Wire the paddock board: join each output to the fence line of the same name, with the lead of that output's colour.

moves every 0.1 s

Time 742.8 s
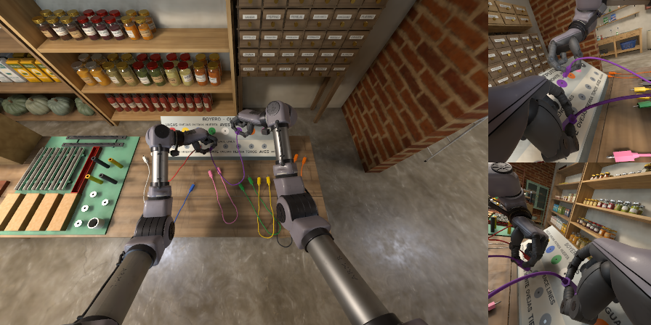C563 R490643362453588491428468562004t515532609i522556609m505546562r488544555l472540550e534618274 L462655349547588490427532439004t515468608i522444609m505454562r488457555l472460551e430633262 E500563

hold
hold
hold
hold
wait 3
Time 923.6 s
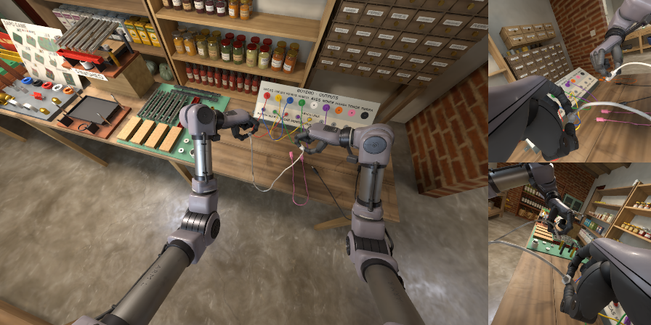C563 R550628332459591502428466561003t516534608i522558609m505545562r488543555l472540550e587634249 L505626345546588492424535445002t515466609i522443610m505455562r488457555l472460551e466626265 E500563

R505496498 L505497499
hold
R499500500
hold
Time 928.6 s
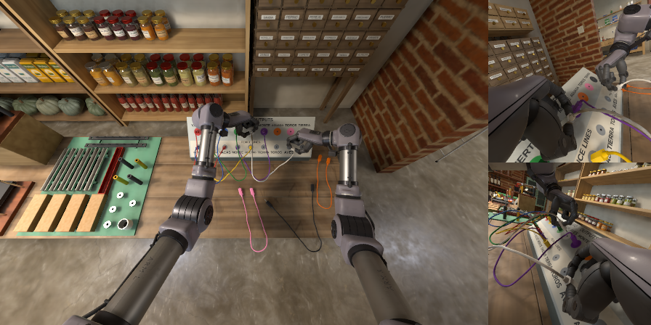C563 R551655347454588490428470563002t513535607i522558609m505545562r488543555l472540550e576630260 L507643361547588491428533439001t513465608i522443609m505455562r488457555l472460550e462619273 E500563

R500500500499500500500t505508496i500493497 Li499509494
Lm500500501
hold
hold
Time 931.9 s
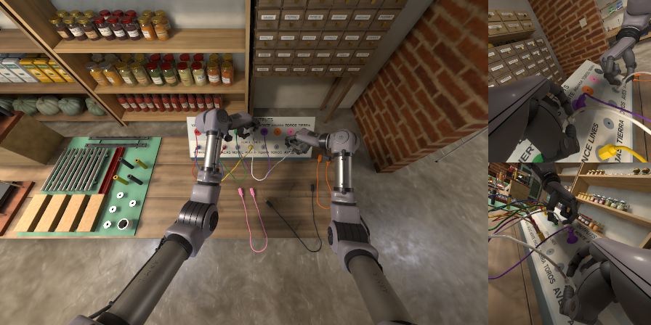C563 R551658349460592504430467563008t516531607i522562610m505545562r488543555l472540550e575635256 L506646363541591503429534438008t515470609i522439609m505455562r488457555l472460551e465622269 E500563

R500495493501499501500i500501500m500499506r500498506l500499504 L501495494m500501506r500501505l500501504
R500498498t500500501r500497506l501498506 Lm500502507r500501506l501502505
Rt500500501m500500506r500498507l500499506 Lm500501507r500501505l501502505
Rm500500506r500499505l500499505 Lm500500506r500501505l500501505
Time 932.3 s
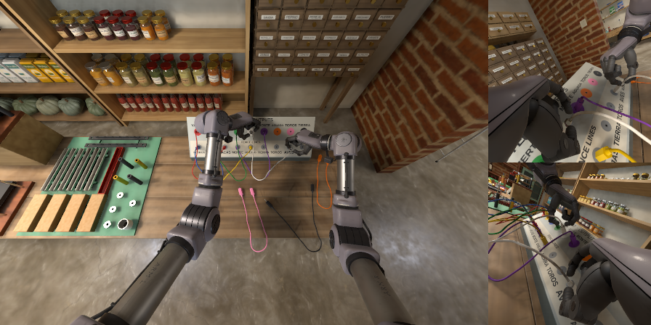C563 R551656348460591505430466563008t516530608i522563610m505544568r489540562l473538556e576636254 L507645361541591504429534438009t515471609i522437609m505457570r488458561l473462556e466623268 E500563

Rt500502500i500498500m500500506r500500504 Lt501497500i500502500r500502505l500500504
R499500500499502500500t500505500i500495500 L500500500499498500500t500495500i499505500
R498500501498504500500 L500500500498496500500t500495500m500500501
Ri500495500 L501500500499497500500i500505500
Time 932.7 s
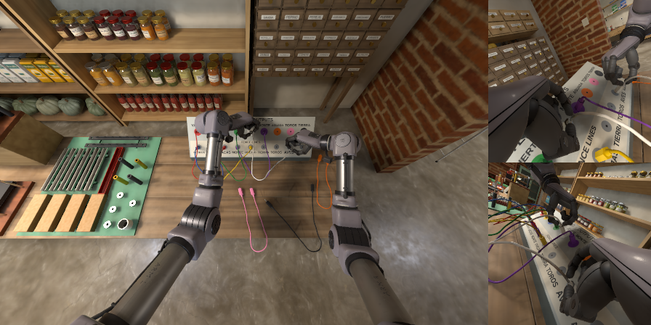C563 R550656348460591505432466565002t516534608i522559610m505544574r489540566l473538559e575636254 L507645361541591503431533436003t515467609i522441610m505457574r489460566l473462559e467624267 E500563

Rt500502500 L500501500t500498500
R500501501t500500499i500498499 L500501501t500500499i500501500
R500502502t501507496i499492495m500500498r500500498l500500499 L500502502t501496498i500505498m500500499r500500499l500500499
R501504504t500501500i500500501m500499500r500499500l500500501 L500503504t501490495i499510494m500500497r500500497l500500497
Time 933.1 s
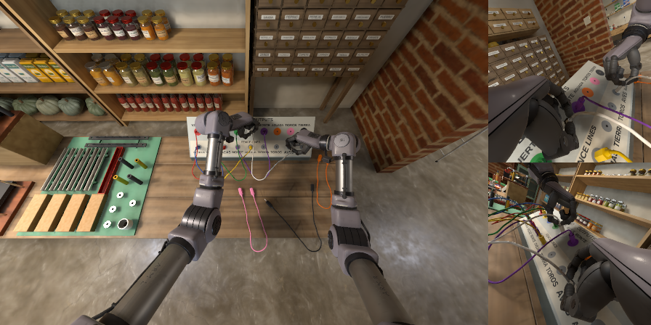C563 R550657348460591505432467566000t516536607i522555608m505544574r489540566l473538559e575636254 L507645362541591504431533435000t516465608i522445609m505457574r489460566l473462559e467624267 E500563

R501505505t500501500i500498500l500500499 L499505506t502485493i499514491
R501507507t500505499i500494497m500500497r500500498l500500498 L499507507t500490496i499509494m500500497r500500497l500500498
R500509508t500509497i499491495m500500497r500500497 L499508508t500493498i499508496m500500497r500500497l500500498
R501510509t500510497i499490495m500500497r500500497l500500498 L500508509t500493498m500500497r500500497l500500498
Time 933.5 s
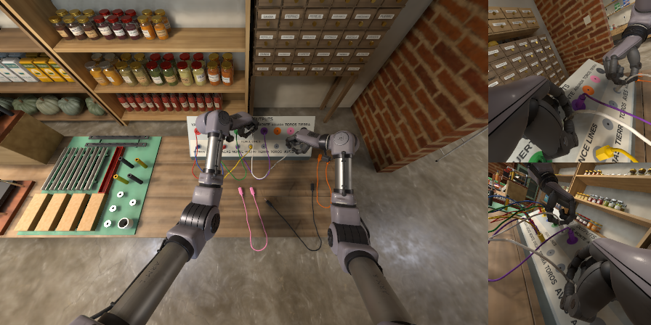C563 R550658350459591505432466565000t517536606i522555608m505543571r489540564l473538557e574635256 L507647363541591504431533435000t516463605i521447608m505457570r489460562l473462556e466622269 E500563

R500510508m500500497r500500497l500500498 L500508508m500500497r500500497l500500498
Rt500513496i499488493m500500497r500500497l500500498 L499509508t500490498i499508495m500500497r500499497l500499498
Rt501515495i499487492m500500497r500500497l500500498 Lt501488498i499509495m500500497l500499498
R501507505t502518493i499484490m500500497r500501497l500500498 L499506506t501486497i499511494m500500497r500499498l500499498
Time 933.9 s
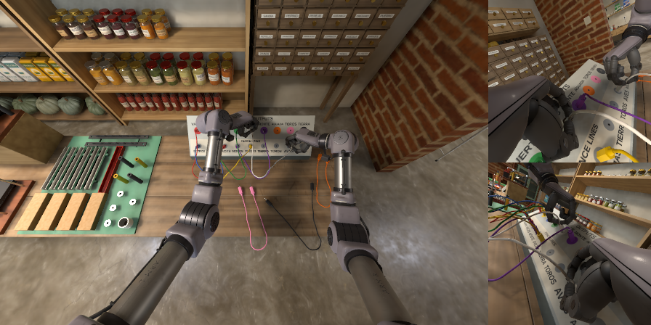C563 R550658350459591505432466565000t517536605i522555608m505543568r489540560l473538555e574634257 L507647364541591504432534435000t516464605i521448607m505457566r488459558l473461553e466622270 E500563

R501504504m500500497l500501498 L499503504t502484495i499513492r500499498l500499498
R501502502t502518492i499483489m500500497r500501498l500501498 L499501503m500499498
R500501502t502517493i499484490r500501498l500501498 L499500502t501485495i499512492r500499499l500499499
R500500502t502515493i499485490m500501498 L499499502t501488496i499511493m500499499r500499499l500499499
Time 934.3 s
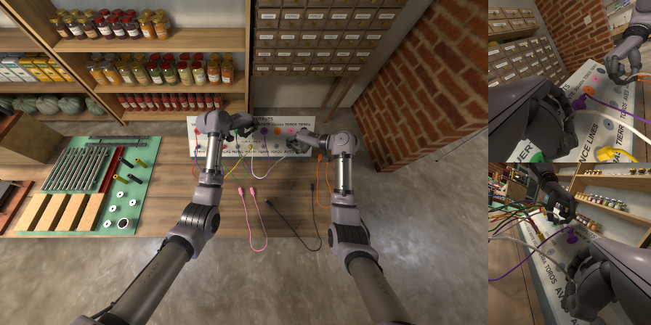C563 R551658349460591505432467566000t516538606i521554608m505543564r488541557l473539552e575635255 L507646363540591504432533435000t516463606i521447608m505456563r488458556l472460551e466623269 E500563

Rt502512496i499488493r500501499l500501499 Lt501490497i499509495m500499499r500499499
Rt501509497i499490494r500502499l500501499 Lt501493498i500507496
Rt501507499i500493496m500501499l500501499 Lt501495499i500505497
Rt501505499i500495497 Lt500496500i500504498
Rt500504500i499496498 Lt500497500i500503499m500500501r500500501
Rt500503500i500497498m500500501 Lt500498500i500502499m500501502r500500502l500501501
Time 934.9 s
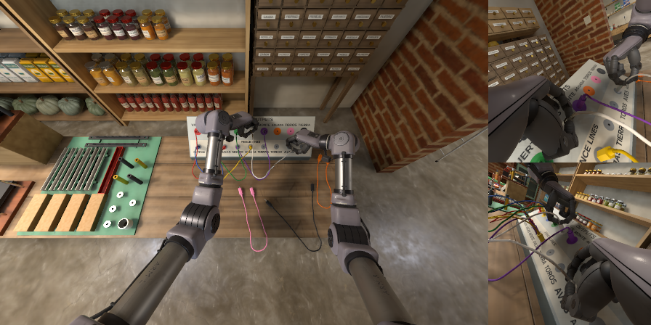C563 R551658349460591505432467566000t516537607i521554609m505545563r488543556l472540551e575635255 L507646363541591504431533435000t516464607i521447609m505455563r488457556l472460551e466623268 E500563

Rt500502500i500498498r500499501l500500501 Lt500499500i500501499m500501503r500501502l500501502
Rt499498501i500502499m500499504r500498504l500499503 Lt499502501i500497500m500501504r500501504l500501504
Rt499493501i501508500m500498508r500498507l501497506 Lt499506501i501491500m500501507r500501505l500501505
Rt499490502i501511500m500500507r500500507l500499505 Lt499509502i501489501m500501508r500501506l500501505
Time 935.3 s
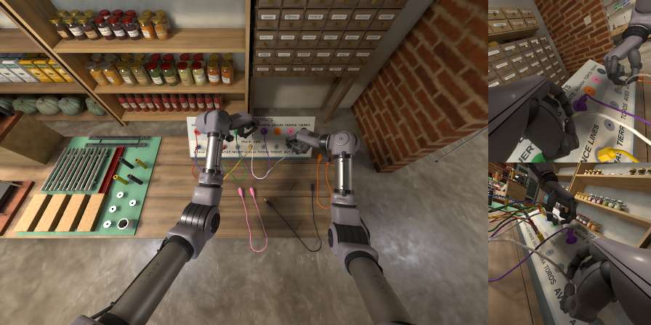C563 R551658350460591505432467566002t517534607i522559609m505543569r488541561l473538555e575635255 L507646363541591504431533435002t516466607i522441609m505457569r488459561l473461556e466623268 E500563

Rt499490502i501509501m500500506r500499506l500499505 Lt499509502m500500506r500501505l500501504
Rm500500504r500499504l500500504 Lt499507501r500501504l500501503
Rt500498500 Lt500502500i500498500
Rl500500501 Lm500500501
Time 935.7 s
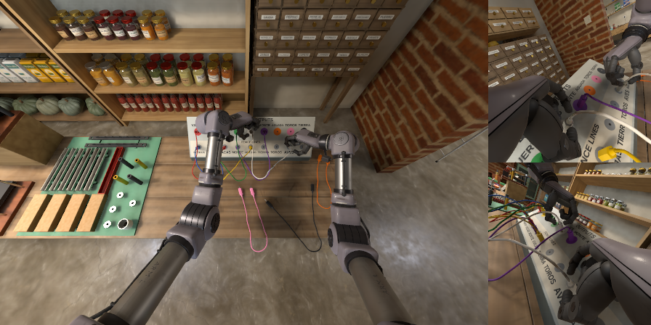C563 R551658350460591505432467566013t516526608i523566610m505543574r489540566l473538560e575635255 L506646363540591504431533435013t515474609i523435610m505456574r489460566l473462559e466623268 E500563

R501498500t500501500 L499498500t500499500
R503493500 L497493500
R506486498 L495486498
R506477491 L494478491
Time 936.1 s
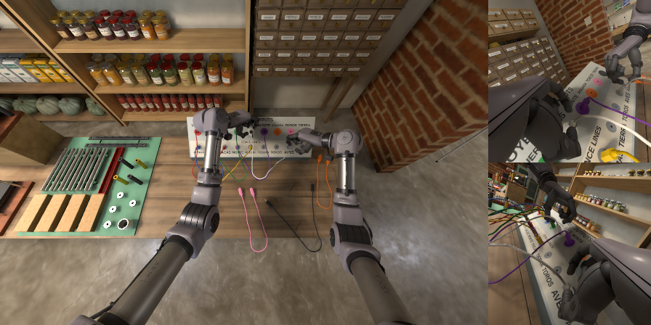C563 R552654349460591505432467566013t516527609i523566610m505543574r489540566l473538560e576635255 L505642363540591504431533435013t515473609i523434610m505457574r489460566l473462559e466623268 E500563

R505470484501500499500 L493471484501500501500
R501464482505498496500 L488466482504501504500
R498461485509496494500 L482465485507503506500
R494462491512495492500 L478468491511504508500
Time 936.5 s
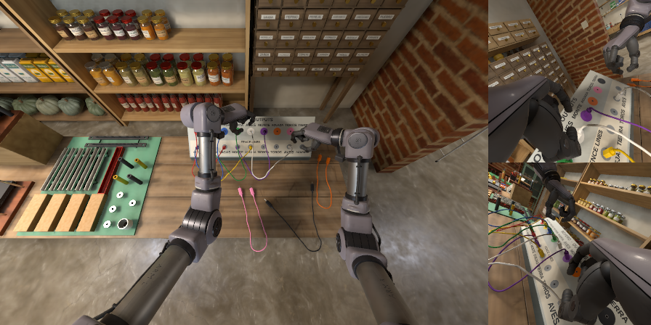C563 R553638343466593513428465560013t516527609i523566610m505543574r489540566l473538560e580636251 L499628356535593511428534439013t515473609i523434610m505457574r489460566l473462559e467625266 E500563

R493467496513495491500 L477475496513504510500
R491473499514494490500 L479483499513504511500
R489480500514494490500 L482489501513504511500
R487484502514494490500 L483493502514504511500
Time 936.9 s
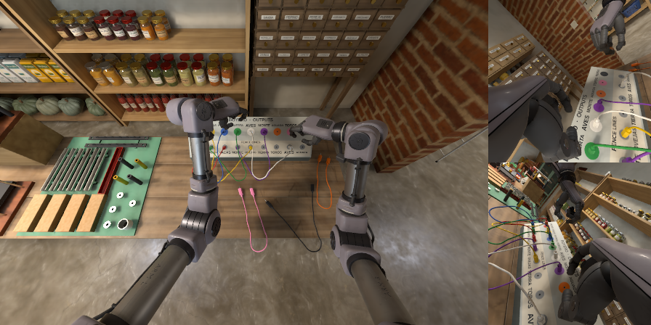C563 R549627343478593530418466546013t516527609i523566610m505543574r489540566l473538560e576636253 L489621357521593529419533451013t515473609i523434610m505457574r489460566l473462559e467625266 E500563

R485488502514494490500 L484496503514505512500
R483492503513495491500 L485497503513504511500
R482494504514495490500 L485497503514504511500
R483496504514494490500 L485498503514504511500
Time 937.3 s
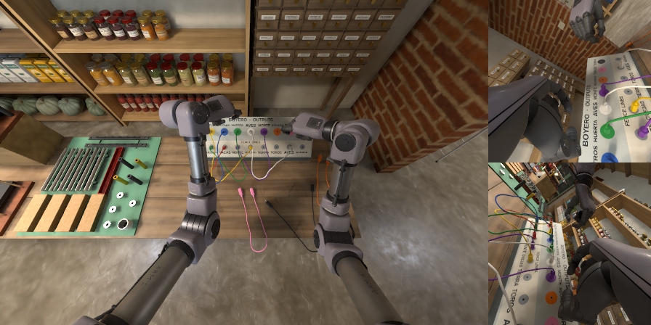C563 R542623345489587548410471532013t516527609i523566610m505543574r489540566l473538560e565638255 L482619359508588547411528463013t515473609i523434610m505457574r489460566l473462559e466626265 E500563

R483496504514494490500 L485498503514504511500
R483495505514495490500 L486498503514504511500
R483495505514495490500 L485498503513504511500
R483496504514494490500 L485498503513504511500
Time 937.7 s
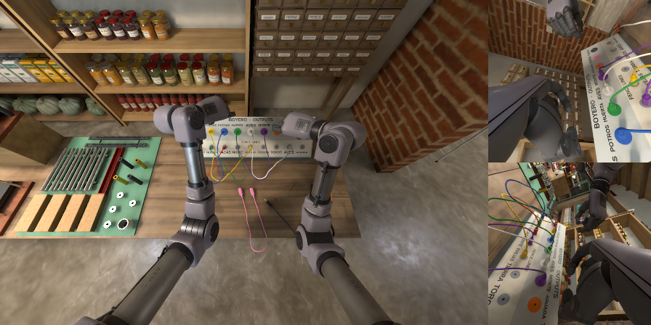C563 R535621348496577564404479519013t516527609i523566610m505543574r489540566l473538560e551639255 L475618361498577564406520474013t515473609i523434610m505457574r489460566l473462559e465629263 E500563

R485496504513495491500 L486498503513504510500
R488497503511496493500 L489499502510503507500
R492498502507497495500 L493500501507502505500
R496499501503499497500
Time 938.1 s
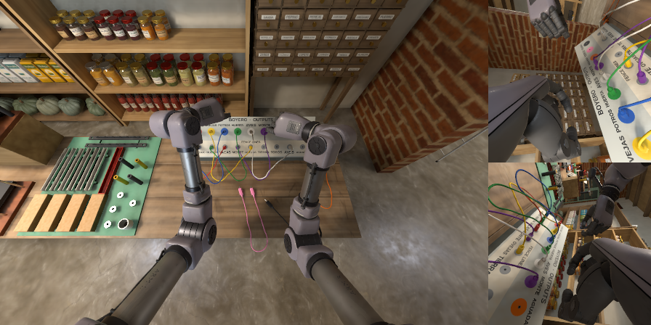C563 R531619349499567574402487511013t516527609i523566610m505543574r489540566l473538560e542639254 L471617362494567574403513480013t515473609i523434610m505457574r489460566l473462559e463631261 E500563

hold
hold
L500500500
B496499501
B489495505
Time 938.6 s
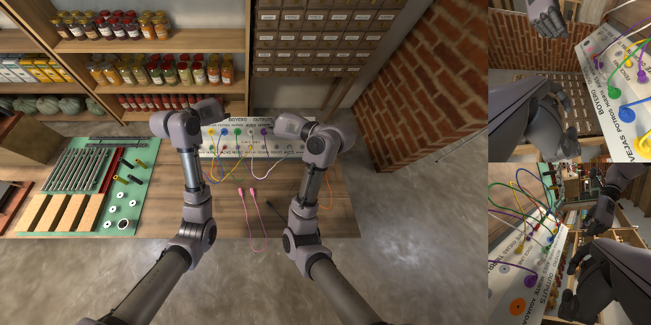C563 R530619350500567574401487511013t516527609i523566610m505543574r489540566l473538560e540639254 L471617362494567574403513480013t515473609i523434610m505457574r489460566l473462559e463631260 E500563

B479490509
B469485513
B460482516
B453478519
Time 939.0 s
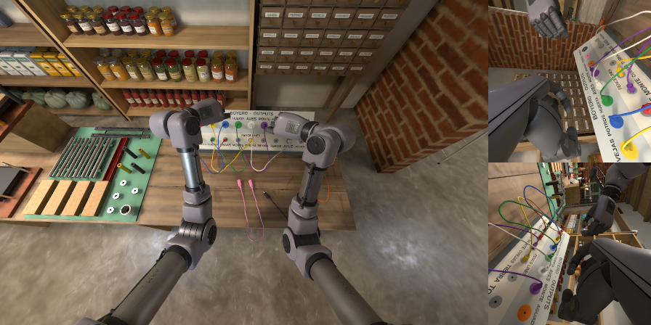C563 R531619349500567574401487512013t516527609i523566610m505543574r489540566l473538560e540639254 L471617362494567574403513480013t515473609i523434610m505457574r489460566l473462559e463631261 E500563

B447475522
B444473523
B441472525
B439471526
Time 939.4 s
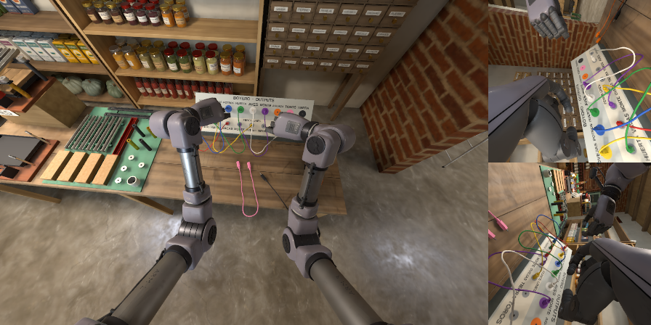C563 R531619349500567574402487512013t516527609i523566610m505543574r489540566l473538560e540639254 L471617362494567574403514480013t515473609i523434610m505457574r489460566l473462559e463631261 E500563

B440471525
B442472524
B446475522
B451477520
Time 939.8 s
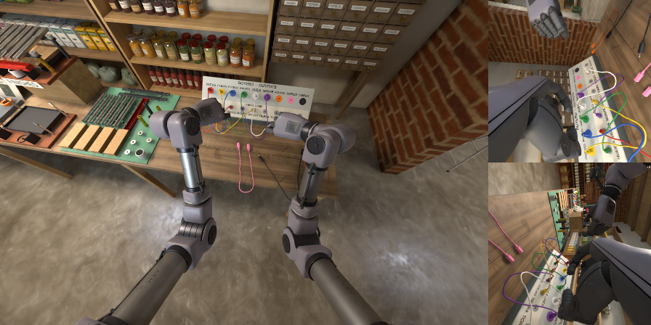C563 R531619349500567574401487512013t516527609i523566610m505543574r489540566l473538560e540639254 L471617362494567574403514480013t515473609i523434610m505457574r489460566l473462559e463631261 E500563

B458480517
B467484514
B477490510
B486494506
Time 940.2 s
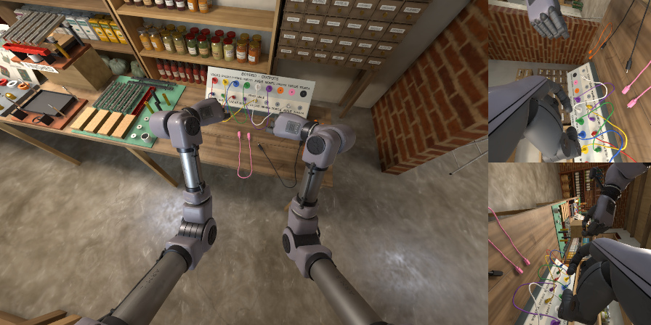C563 R531619349500567574401487512013t516527609i523566610m505543574r489540566l473538560e540639254 L471617362494567574403514480013t515473609i523434610m505457574r489460566l473462559e463631261 E500563

hold
hold
hold
hold
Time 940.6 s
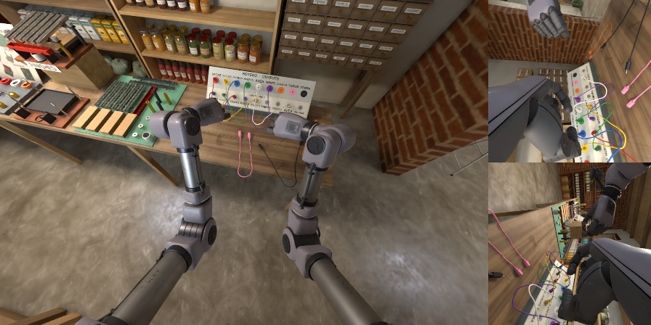C563 R531619349500567574402487511013t516527609i523566610m505543574r489540566l473538560e540639254 L471617362494567574403513480013t515473609i523434610m505457574r489460566l473462559e463631260 E500563

hold
hold
hold
L500510501
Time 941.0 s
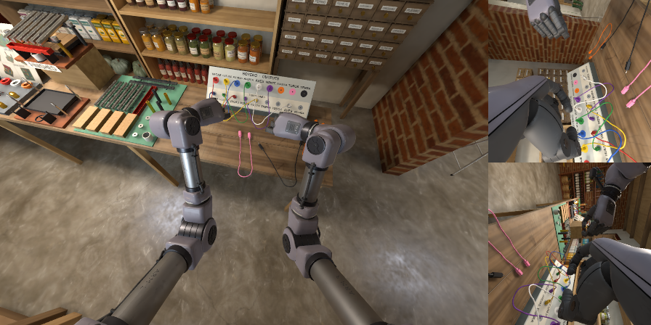C563 R531619349500567574402487512013t516527609i523566610m505543574r489540566l473538560e540639254 L471617362494567574403513480013t515473609i523434610m505457574r489460566l473462559e463631261 E500563

L501521502
L502534503
L502543504
L502548505
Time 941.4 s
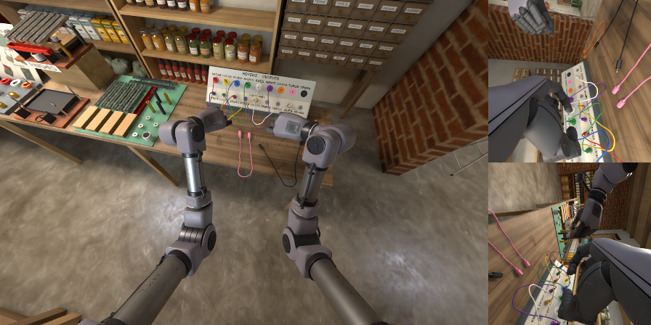C563 R531619349500567574402487512013t516527609i523566610m505543574r489540566l473538560e540639254 L472630364494567574403513480013t515473609i523434610m505457574r489460566l473462559e462635256 E500563

L503550505
L503550505
L503550506
L507548509
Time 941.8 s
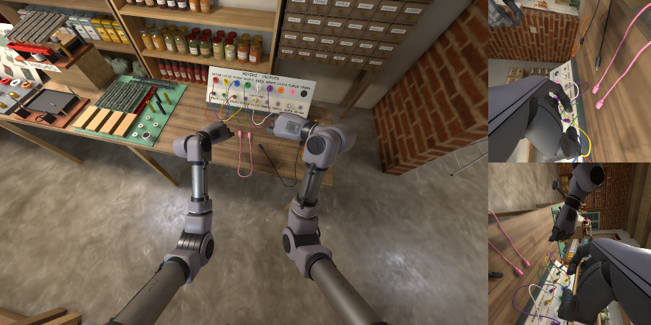C563 R531619349500567574402487512013t516527609i523566610m505543574r489540566l473538560e540639254 L473652366494567574403513480013t515473609i523434610m505457574r489460566l473462559e460639251 E500563

L513545513501499500500
L522534520
L530526527
L534518531
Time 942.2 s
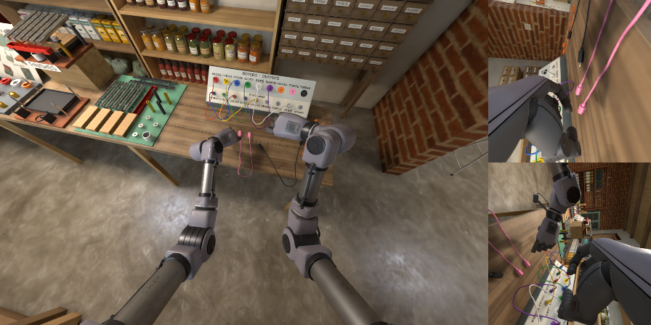C563 R531619349500567574402487512013t516527609i523566610m505543574r489540566l473538560e540639254 L482668374493567574403514479013t515473609i523434610m505457574r489460566l473462559e462636256 E500563

L533513530
L526514525
L514515518
L505516512
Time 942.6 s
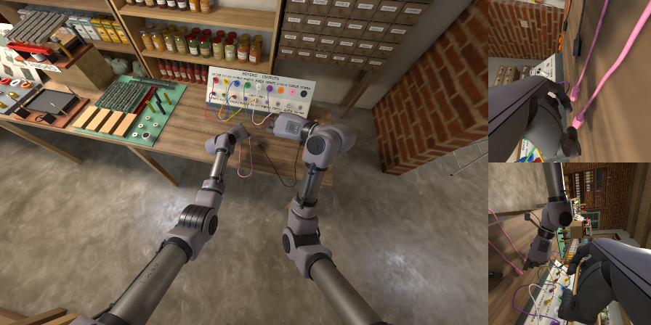C563 R531619349500567574402487512013t516527609i523566610m505543574r489540566l473538560e540639254 L492675385493567574403514479013t515473609i523434610m505457574r489460566l473462559e464623268 E500563

L500513509
L500508505
hold
hold
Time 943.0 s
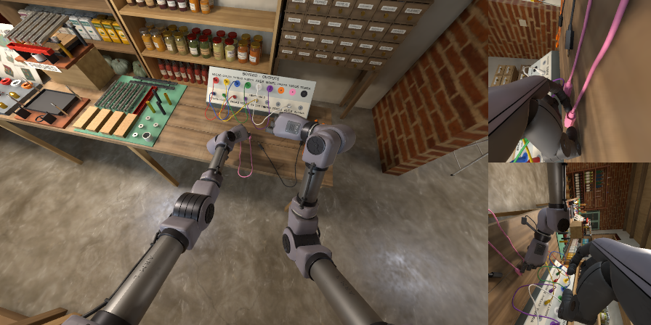C563 R530619349500567574402487512013t516527609i523566610m505543574r489540566l473538560e540639254 L492679387493566574403514479012t515473608i523435609m505457574r489460566l473462559e463617274 E500563

L500501499
Lt500499500i500501500
L502501499t500495500i499505500
L503501499499499500500
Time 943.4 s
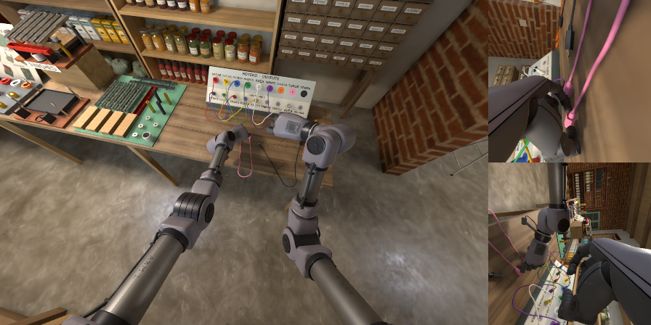C563 R531619349500567574402487512013t516527609i523566610m505543574r489540566l473538560e540639254 L492679387493567574403514479008t515470609i522437609m505457574r489460566l473462559e462617274 E500563

Li499505500
Lt500498500i499505500
Lt500498500
Lt500502500i500501500
Lt501494496i499506496m500500498r500500499l500500499
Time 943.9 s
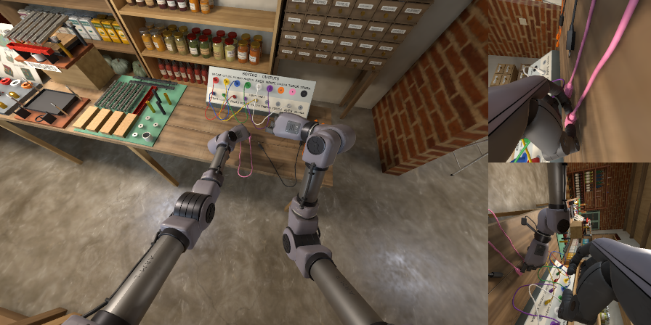C563 R531619349500567574402487512013t516527609i523566610m505543574r489540566l473538560e540639254 L493679387493567574403514478005t515469609i522441610m505457574r489460566l473462559e463617274 E500563

L500500498t502486493i499513492m500500497r500500497l500500497
L500494496t503481490i499517489m500500497
L499487492t502487494i499512493m500500497r500500497l500500497
L494483487t503490496i499509496m500500497r500500497l500500498
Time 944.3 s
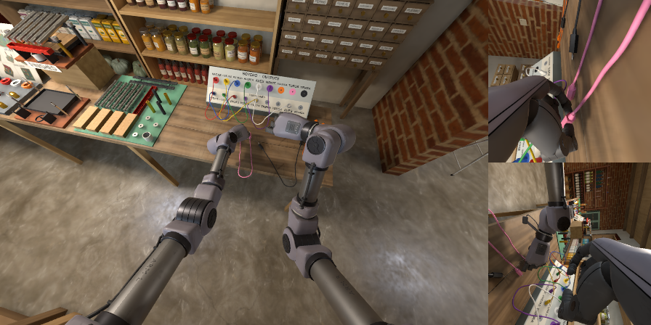C563 R531619349500567574402487511013t516527609i523566610m505543574r489540566l473538560e540639254 L493676385493567574403514478001t514466607i522443608m505456571r489460563l473462556e464622270 E500563

L486483483t503492497i499508496m500500497l500500498
L478486480t504490496i499510495m500500497r500500497l500500498
L473489478t504487494i499512493m500500497l500499498
L471490477t504485493i499514492m500500497r500499497l500499498
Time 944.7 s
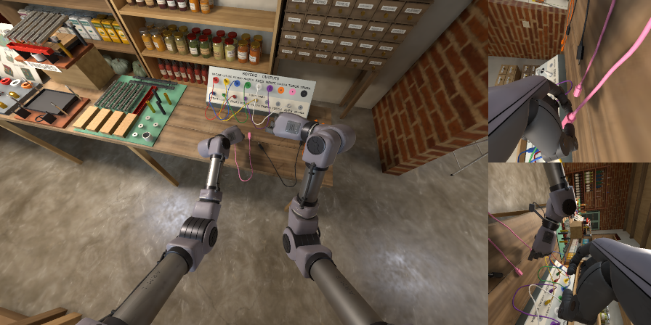C563 R531619349500567574402487511013t516527609i523566610m505543574r489540566l473538560e541639254 L484670377493567574403514478002t514466608i522443609m505456567r489460559l473462554e463633258 E500563

L471489479t504483491i499515490m500500497l500499498
L478486485t505481490i499517489m500500497r500499498
L486483491m500499498r500499498l500499499
L495488496t505480490i498519488
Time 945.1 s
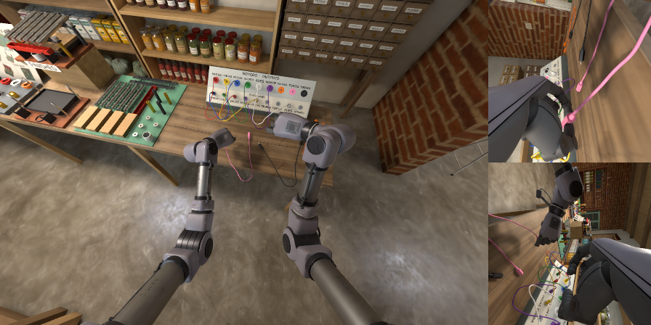C563 R530619349500567574402487511013t516527609i523566610m505543574r489540566l473538560e541639254 L474664370493567574403514478001t514466608i522443609m505456563r488458557l473461552e460639252 E500563

Lt505484493i499515491m500499499r500499499l500499499
Lt504489495i499511494m500499498r500499499l500499499
Lt504491496i499509495m500499499r500499499
Lr500499500
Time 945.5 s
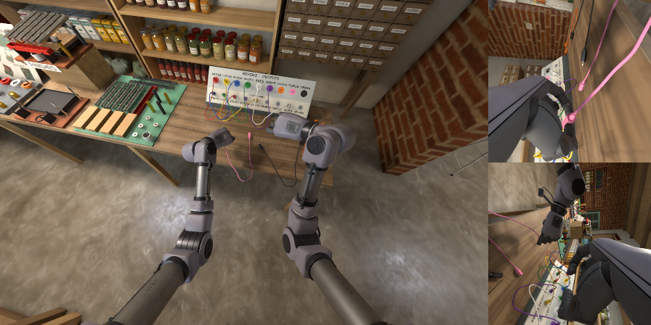C563 R531619349500567574402487512013t516527609i523566610m505543574r489540566l473538560e540639254 L474663370493567574403513478002t514466608i522443610m505455562r488457555l472460551e459639251 E500563

hold
L500500501
hold
hold
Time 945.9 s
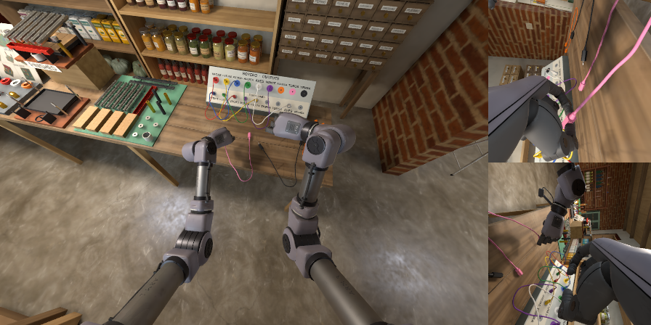C563 R531619349500567574402487512013t516527609i523566610m505543574r489540566l473538560e540639254 L474663370493567574403514478002t515466608i522443610m505454562r488457556l472460550e459639252 E500563

hold
L500500500
hold
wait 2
R498509503
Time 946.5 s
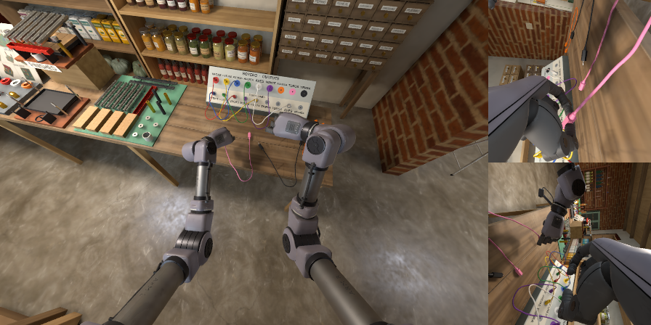C563 R531619349500567574402487512013t516527609i523566610m505543574r489540566l473538560e540639254 L474663370493567574403514478002t515466608i522443610m505454562r488457556l472460550e459639252 E500563

R496519506500501500500
R493531509 L500500500
R490539512500501500500
R489545513500502500500
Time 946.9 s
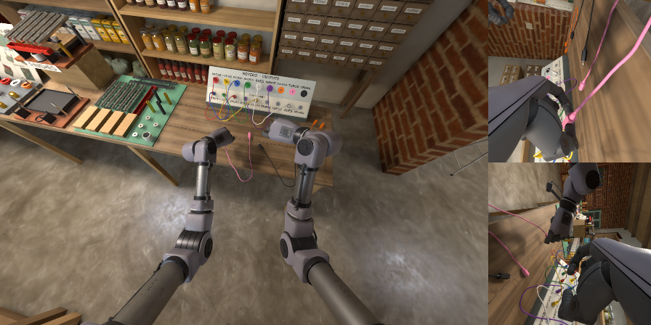C563 R528632353501567574402487513012t516527609i523566610m505543574r489540566l473538560e538641250 L474663370493567574403514478002t515466608i522443610m505454562r488457556l472460550e459639252 E500563

R489546514
R489546514501502500500
R489545514501502500500
R487545516
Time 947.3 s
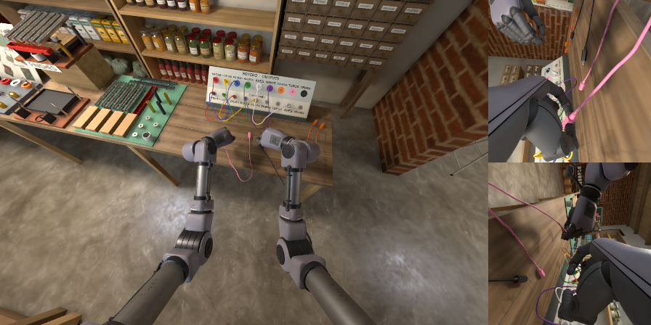C563 R523651359503567574402487516012t516527609i523566610m505543574r489540566l473538560e535642246 L474663370493567574403514478002t515466608i522443610m505454562r488457556l472460550e459639252 E500563

R484543520500501500500
R479535526
R474527530501501500500
R471520533
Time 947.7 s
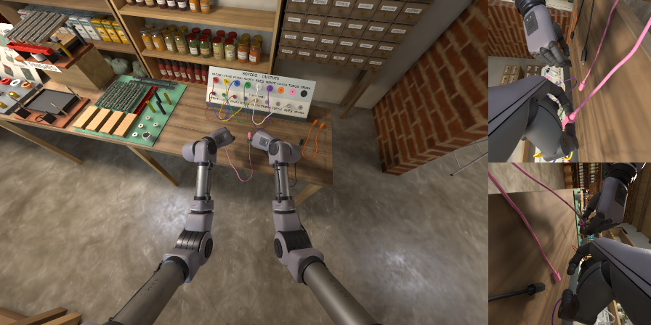C563 R515667370504567574402487517012t516527609i523566610m505543574r489540566l473538560e533638252 L474663370493567574403514478002t515466608i522443610m505454562r488457556l472460550e459639252 E500563

R471516532
R480515526
R489516519
R497516512
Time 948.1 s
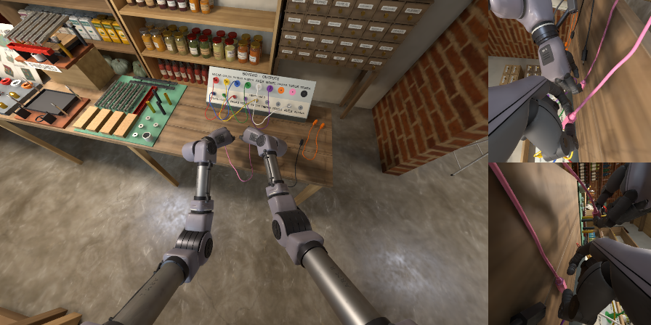C563 R506675381504567574402487517012t516527609i523566610m505543574r489540566l473538560e532627265 L474663370493567574403513478002t515466608i522443610m505454562r488457556l472460550e460639252 E500563

R499514509
R500508505
hold
hold
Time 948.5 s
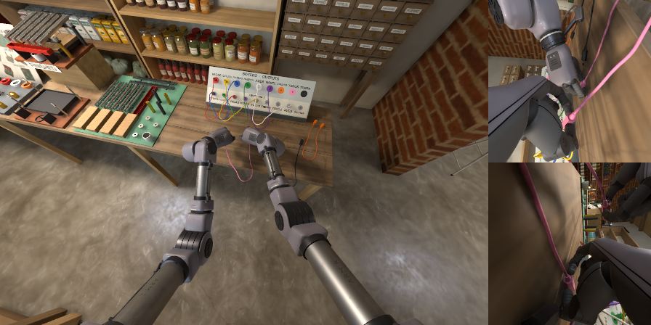C563 R506679384504566575402487517012t515527608i523565609m505543574r489540566l473538560e533623269 L474663370493567574403514478002t515466608i522443610m505454562r488457556l472460550e459639252 E500563

hold
Rt500503500i500497501
Rt500504500i499496501
hold
Rt500503500i499495500
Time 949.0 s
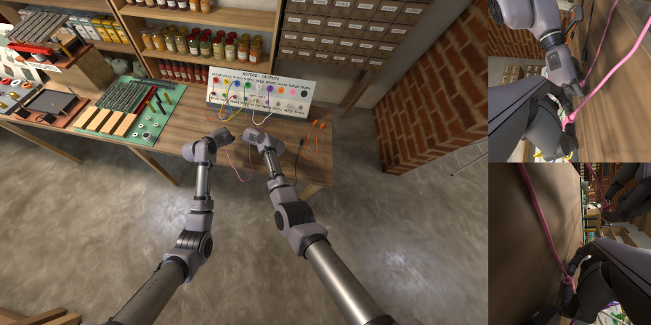C563 R505678384504566575402486517008t515531608i522563610m505543574r489540566l473538560e533623269 L474663370493567574403514478002t515466608i522443610m505454562r488457556l472460550e460639252 E500563

Ri499495500
Rt500502500i499495500
Rt500498500i500499500
R502501498t501506497i499494497m500500499r500500499l500500499
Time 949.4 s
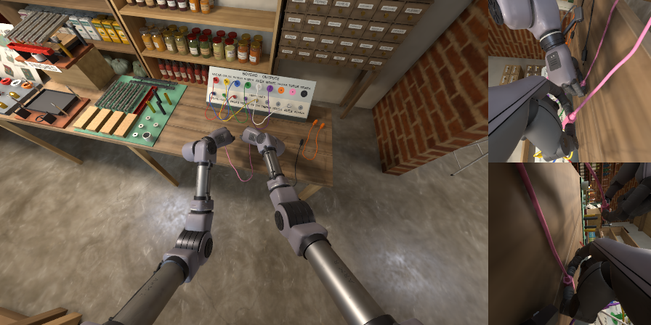C563 R505678384504566575402486517005t515531609i522559610m505543574r489540566l473538560e533623269 L474663370493567574403514478002t515466608i522443610m505454562r488457556l472460550e459639252 E500563

R502494494t502514493i499487492m500500497r500500497l500500497
R503486490t503520489i499483488
R508481483t502513494i499488492m500500497r500500497l500500497
R515480477t503510496i499489494m500500497r500500497l500500498 L500499500
